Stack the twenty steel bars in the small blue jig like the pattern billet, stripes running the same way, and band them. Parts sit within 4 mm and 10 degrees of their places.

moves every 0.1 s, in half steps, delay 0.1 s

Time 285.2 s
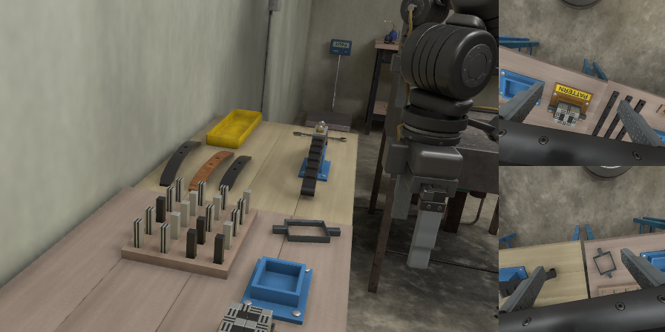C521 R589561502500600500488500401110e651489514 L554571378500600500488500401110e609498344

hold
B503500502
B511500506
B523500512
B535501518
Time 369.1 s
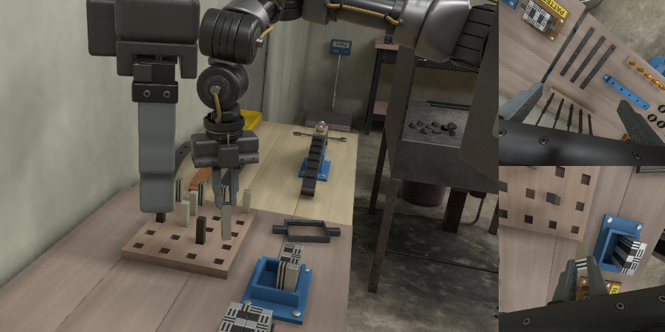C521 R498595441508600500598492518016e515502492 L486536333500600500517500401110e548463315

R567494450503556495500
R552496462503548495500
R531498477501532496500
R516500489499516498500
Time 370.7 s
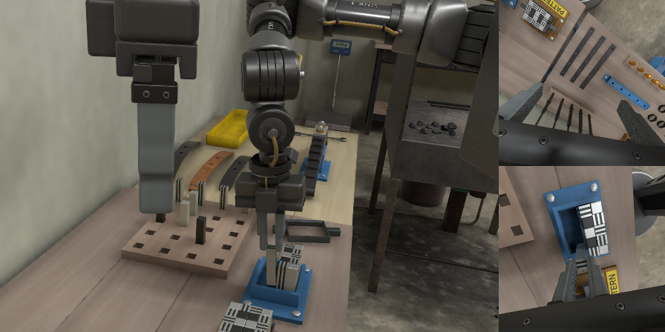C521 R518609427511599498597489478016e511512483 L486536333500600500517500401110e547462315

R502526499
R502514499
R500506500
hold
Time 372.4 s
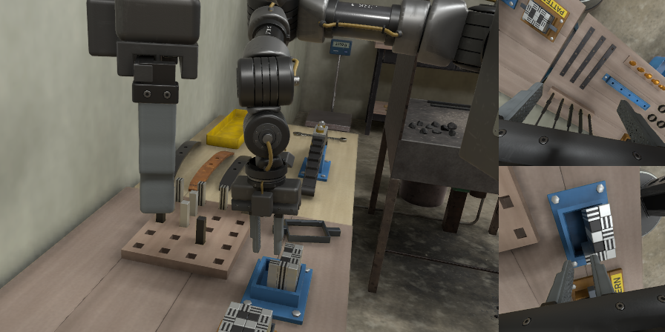C521 R515610430510600498597490478026e512513484 L486536333500600500517500401110e547462315

R439492571502500506500
R434496577500500506500
R433498577500500506500e522488550
R433502577502500506500
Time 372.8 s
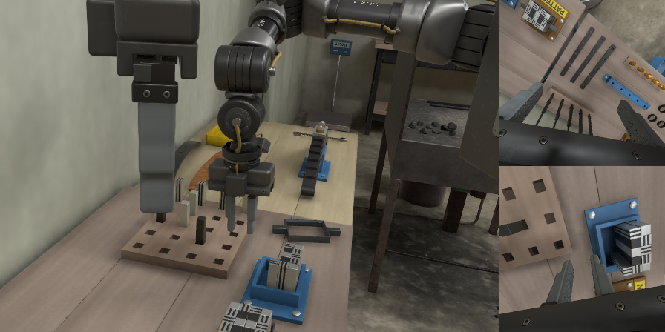C521 R502608445506600498597494478026e516511495 L486536333500600500517500401110e547462315

R432504575502500506500
R437508572502500506500
R444510566502500506500
R458514549502500506500
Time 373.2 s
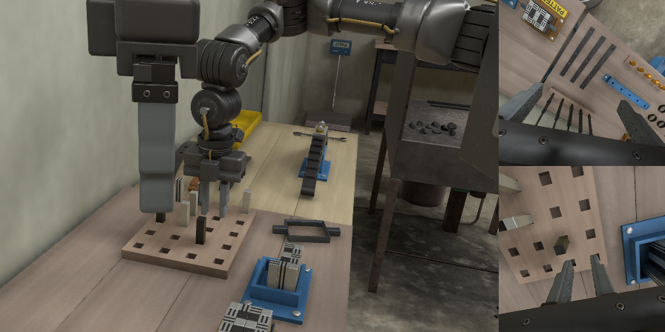C521 R489610460502600499598498478026e519510503 L486536333500600500517500401110e548463315

R473518530
R489522512
R497524503
R500520500
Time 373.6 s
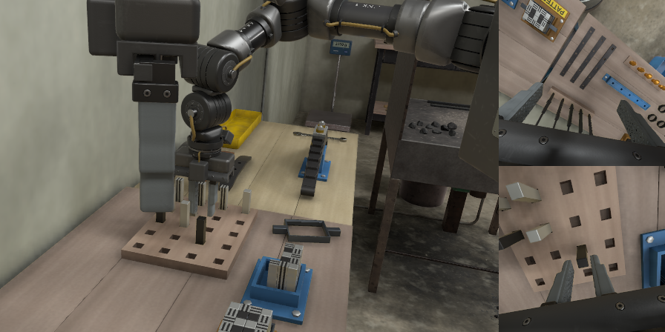C521 R484614466500600500598500478026e520513505 L486536333500600500517500401110e548463315

R502512499
hold
hold
R500498500
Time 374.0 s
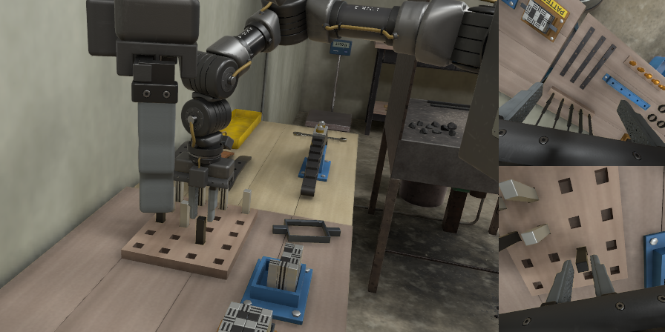C521 R484616466500600500598500478026e520515504 L486536333500600500517500401110e548463315

hold
R500498500500500500487
hold
hold
R500500500
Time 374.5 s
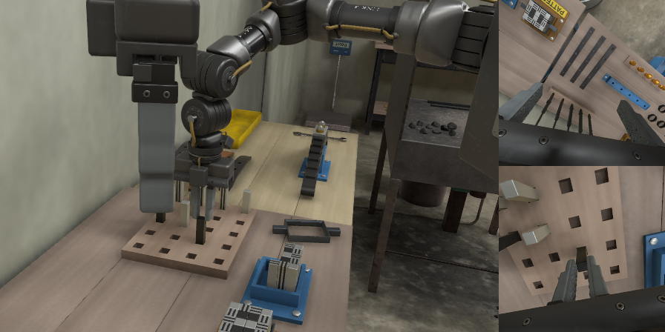C521 R484616466500600500598500478016e520514504 L486536333500600500517500401110e547463315

R500498500
R500492500501500502496
R500480500e502484501
R500466500e502472501
R501454498
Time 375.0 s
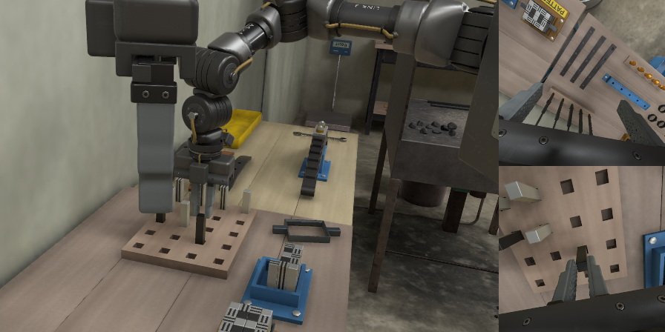C521 R484612466499600500598501478016e520512505 L486536333500600500517500401110e548463315

R505452495499500498500
R511458488
R524462474499500496500
R537466460499500496500
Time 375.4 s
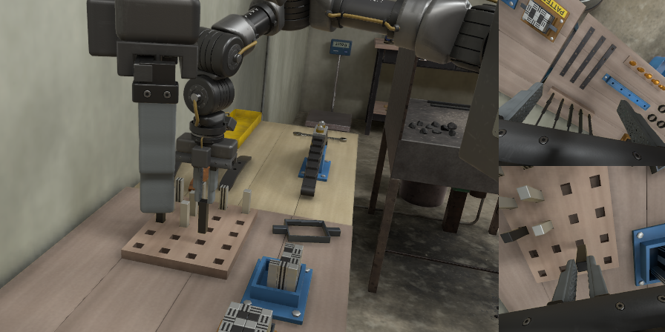C521 R486603464501600500598499478016e521506505 L486536333500600500517500401110e547463315

R550470450498500494500
R556472442498500494500
R558476440500500492500
R557480438e485488471
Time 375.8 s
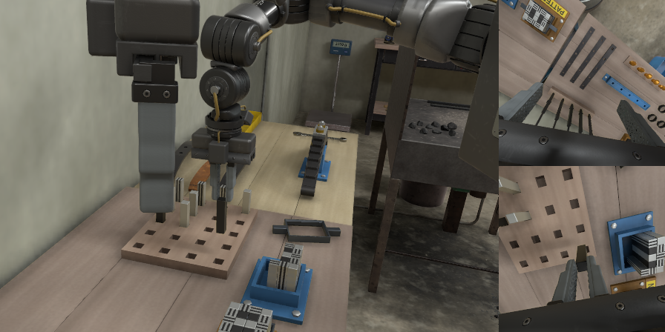C521 R496598454504600499597496478016e520504504 L486536333500600500517500401110e548463315

R557484438498500494500e487486468
R557486438498500492500
R553490445498500492500
R545490454498500494500
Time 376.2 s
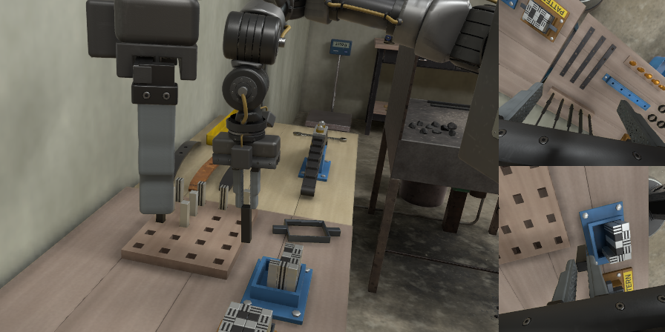C521 R507595442509600498597491478016e517502497 L486536333500600500517500401110e548463315

R531494470
R517496485499500496500
hold
R501500498
